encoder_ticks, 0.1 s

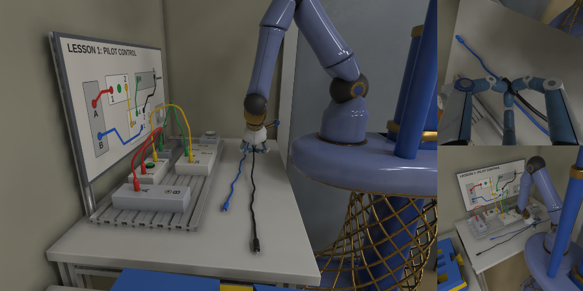R joints -11 31 2 138 -62 39 -17, 351 -73 45, -2 -56 -83, 2 83 -56, 10, tips 0 -13 129, 12 4 132, -12 4 132. Torso joints 536. Base. Camera 375 848 378, 12 -94 -32, -99 -12 -1
1925,2404,2070,3616,1341,2489,1855,10,0,-13,129,12,4,132,-12,4,132,536,0,0,2048

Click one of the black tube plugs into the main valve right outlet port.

1928,2401,2070,3617,1340,2485,1853,0,0,-13,130,-1,2,123,-1,2,124,536,0,0,2048
